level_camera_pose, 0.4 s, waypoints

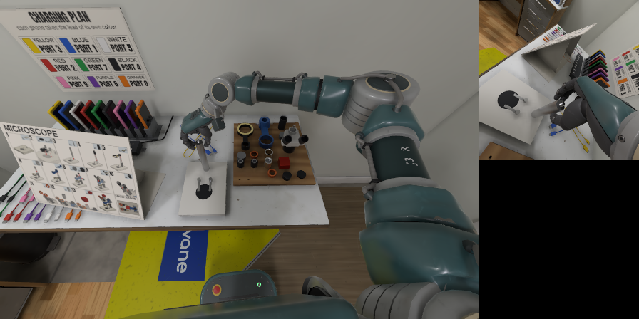R -137 463 392, 1 100 1, -100 1 -3, 28, tips 15 25 124, 23 68 125, 7 68 125, -10 40 66, -21 39 58. Base. Head -6 55. Camera 636, 0 81 58, 100 1 0
R466616348501600501400501497028t500500500i500500500m500500500r500500500l500500500 B500500500 E500500

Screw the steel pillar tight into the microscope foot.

R466616347500600500432500427028l500500501
